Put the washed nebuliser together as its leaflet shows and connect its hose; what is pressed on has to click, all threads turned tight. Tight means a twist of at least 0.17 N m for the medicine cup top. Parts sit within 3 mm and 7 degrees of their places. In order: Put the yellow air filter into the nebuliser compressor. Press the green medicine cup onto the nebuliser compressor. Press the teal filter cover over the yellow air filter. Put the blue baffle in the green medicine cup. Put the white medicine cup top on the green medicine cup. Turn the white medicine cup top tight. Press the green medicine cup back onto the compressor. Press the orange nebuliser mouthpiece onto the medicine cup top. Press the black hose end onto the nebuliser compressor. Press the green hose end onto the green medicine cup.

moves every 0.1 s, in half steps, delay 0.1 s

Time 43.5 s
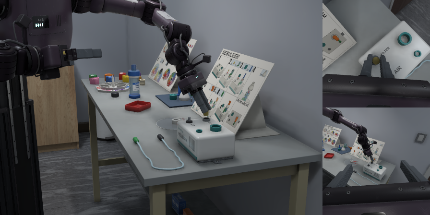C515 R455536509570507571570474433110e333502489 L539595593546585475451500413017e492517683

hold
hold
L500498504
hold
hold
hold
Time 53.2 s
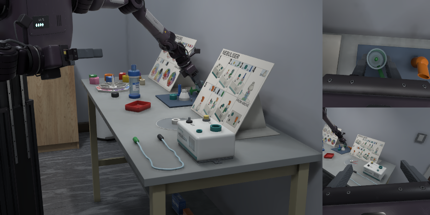C515 R456535510570507571570474433110e333502489 L547609768552584516529501404039e463504717

Re502504499 L482432437498506501500e434442533
L485438413500508500500e440446524
L488450401500508500500e450460516
L491460395498508501500
L490468393498506501500
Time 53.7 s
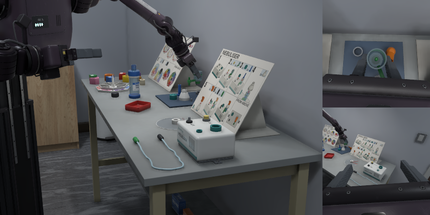C515 R456536509570507571570474433110e333502489 L543595744553584513522501403039e447491724

L490474391498506501500
L490476393500508500500
L490476393500508500500
L491478390498506501500e498504501
L491480390498506501500e503510501
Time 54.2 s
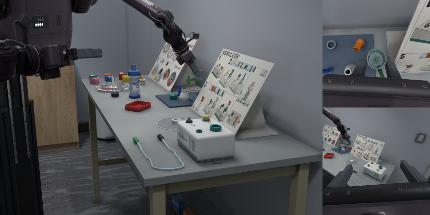C515 R456536509570507571570474433110e333502489 L541588711553584508516500401039e443488724

L494480391500506500500
L494482391500508500500
L493484389500508500500
L494486391500506500500
L494486391500506500500
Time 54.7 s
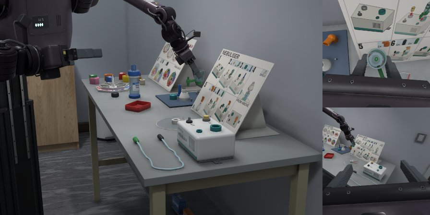C515 R456535509570507571570474433110e333502489 L540584684553584506510500400039e450492723

L494486391500508500500
L494488391500508500500
L496490390498506501500
L496490390500506500500
L496490390500506500500
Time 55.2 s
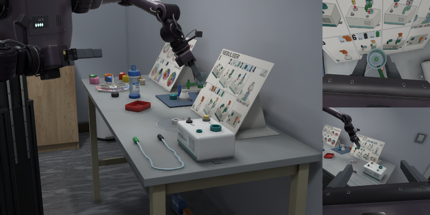C515 R456536509570507571570474433110e333502489 L539581653554584502503500400039e466501715

L496492390500506500500
L497492392500508500500e573534427
L497494392500508500500
L498494391499506498500
L498496389499506498500
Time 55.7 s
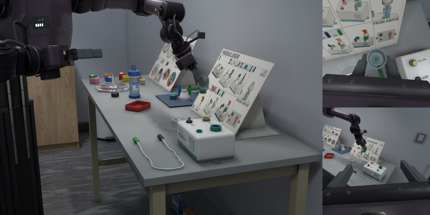C515 R456536509570507571570474433110e333502489 L539579623554584498497500400039e485511696

L498496389500506500500e556512402
L498500391500506500500e550492400
L501502392499508498500e541478399
L502504394499508498500e531480397
L504506393500508500500e523490394
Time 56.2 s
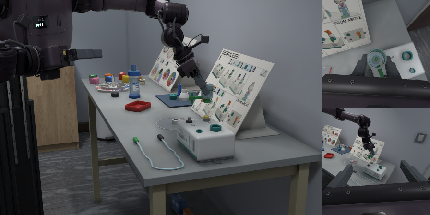C515 R456536509570507571570474433110e333501489 L540580592554584495490500400039e498509669

L507510395500506500500
L512520404499506498500
L515528419499506498500
L512534453
L506532486497502499500
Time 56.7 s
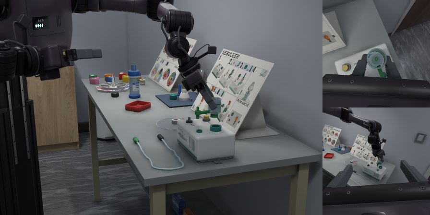C515 R456536509570507571570474433110e333501489 L543586568554584493485501401039e499512646

L501520502
hold
L500500504
L499500503
hold
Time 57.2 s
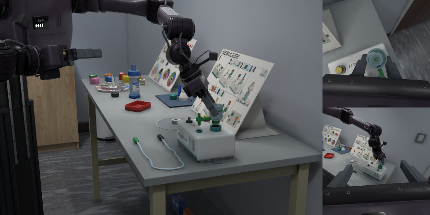C515 R455536509570507571570474433110e333501489 L544589568554584492485500401040e499513647

hold
L498498505
L499498507
hold
hold
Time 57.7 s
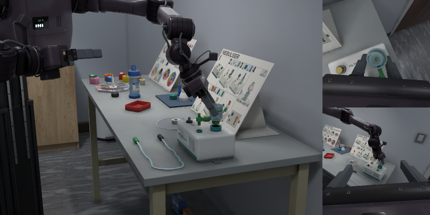C515 R456536509570507571570474433110e333501489 L544589568554584492485500401041e499513647

hold
L499502503
L499506503
L499510503500498500500
L499516503
L499518503
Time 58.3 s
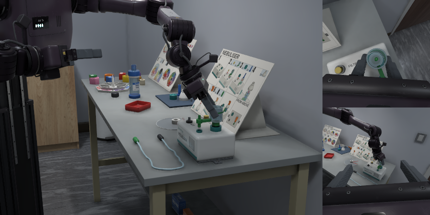C515 R456536509570507571570474433110e333501489 L544592568554584492486500401041e498514646

L499518503
L499518503
L499518503
L499524503
L499528503
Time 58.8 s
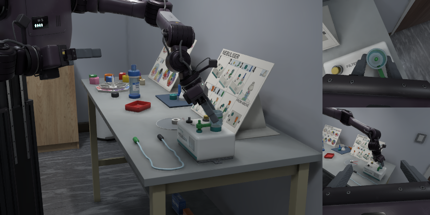C515 R455535510570507571570474433110e333502489 L544595568555583492486500401041e498516646

L499514503
L497500504
L497498504
hold
hold
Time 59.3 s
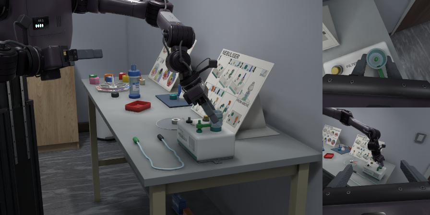C515 R456536509570507571570474433110e333502489 L544595568555583492486500401041e498516646

hold
L498496501501502502515
hold
hold
hold
L497498504
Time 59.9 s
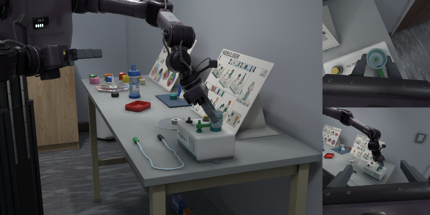C515 R456536509570507571570474433110e333501489 L544595568555583492485500401054e498516646

hold
hold
hold
hold
L492478506500498500500
L482456514
